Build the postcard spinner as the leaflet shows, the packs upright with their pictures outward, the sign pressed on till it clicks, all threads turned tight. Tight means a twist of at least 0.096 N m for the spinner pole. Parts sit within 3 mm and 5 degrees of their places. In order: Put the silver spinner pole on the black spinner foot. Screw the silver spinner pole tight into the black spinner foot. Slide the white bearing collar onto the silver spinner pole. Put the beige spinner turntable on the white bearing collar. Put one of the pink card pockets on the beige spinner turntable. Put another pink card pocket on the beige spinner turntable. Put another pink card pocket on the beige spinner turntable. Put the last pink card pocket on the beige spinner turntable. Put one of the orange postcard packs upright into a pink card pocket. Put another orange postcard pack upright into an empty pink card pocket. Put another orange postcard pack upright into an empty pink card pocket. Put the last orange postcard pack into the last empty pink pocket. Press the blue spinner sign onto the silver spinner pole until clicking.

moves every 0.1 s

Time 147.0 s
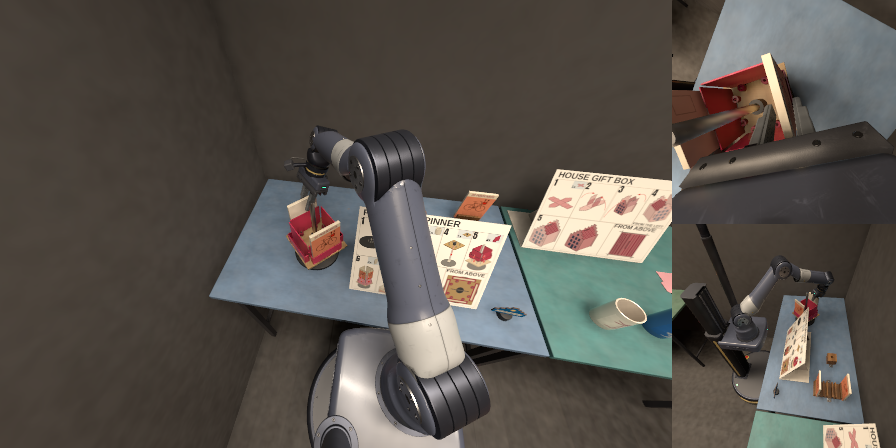C553 R470649379468592478443500582028e517559320 E510553

hold
hold
R502493500
R506483503
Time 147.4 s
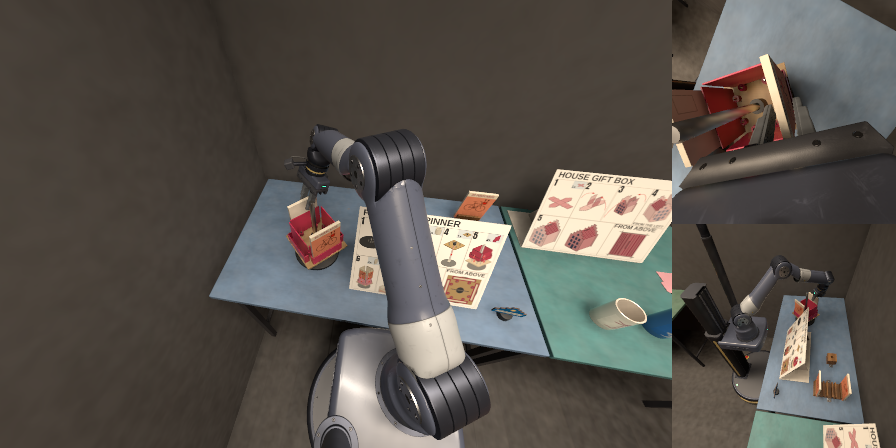C553 R470647379469592478442500582028e517559320 E510553

R510475505
R513473506502501500500
R521478508506503499500
R535487510510506498500
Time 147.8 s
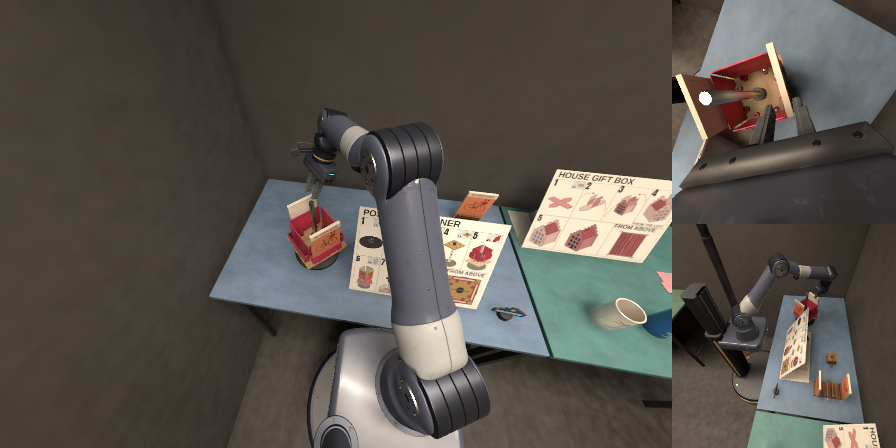C553 R478638383469594484445496583028e521554317 E510553

R548494512514508497500
R554497513515509496500
R556498513514509495500
R557499513512509495500
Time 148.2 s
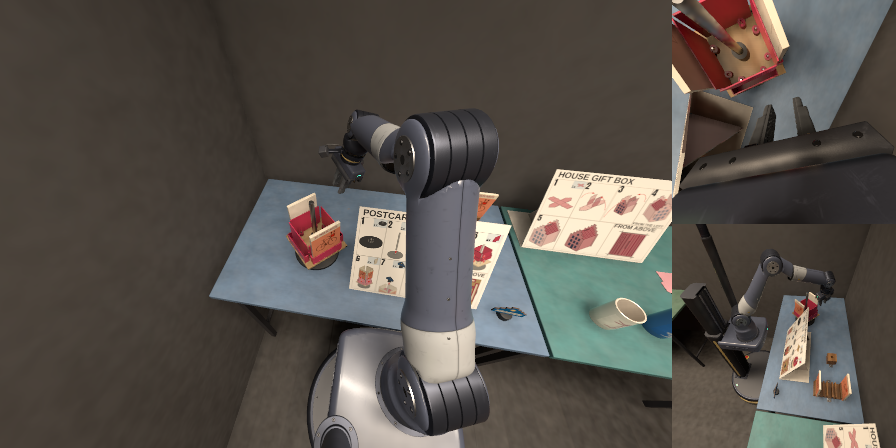C553 R498637388473596505455482587028e530545309 E510553

R557500511511509495500
R557501511510509494500
R557501510509509493500
R558501510507510493500
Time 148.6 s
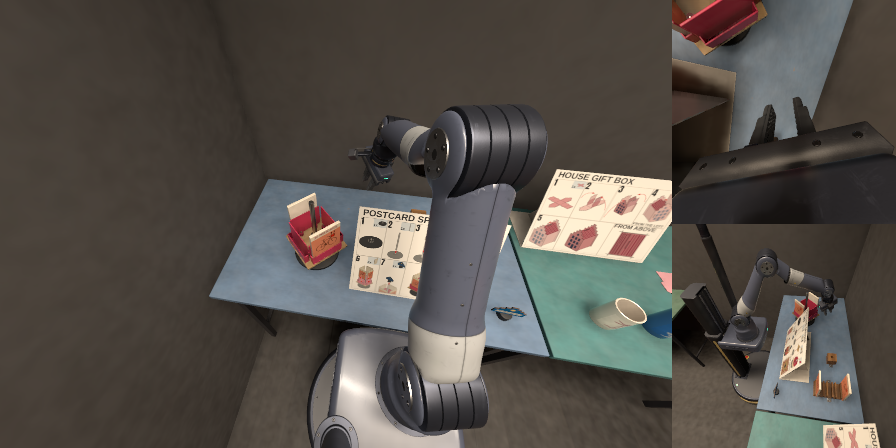C553 R525638394484596524466472590028e538542305 E510553

R557502509506510494500
R558503508505510493500
R558503507504510493500
R557503507503509493500
